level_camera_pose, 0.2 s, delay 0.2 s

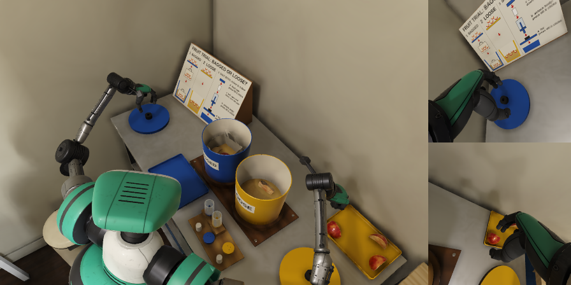R 387 968 553, -6 100 -4, 94 7 33, 50, tips 15 14 125, 23 79 125, 7 79 125, -10 40 66, -21 39 59. L -307 965 1059, -1 100 0, -60 0 -80, 60, tips 15 -9 124, 24 -84 125, 6 -84 125, -10 -40 66, -21 -40 59. Base. Camera 1898, 0 76 65, 100 0 0
R597742388494600496594507533050t500500500i500500500m500500500r500500500l500500500 L423741515499600500440500420060t500500500i500500500m500500500r500500500l500500500 B500500500

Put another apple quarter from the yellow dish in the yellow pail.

R612761382499600498597502522050m500499500 Lt500501500
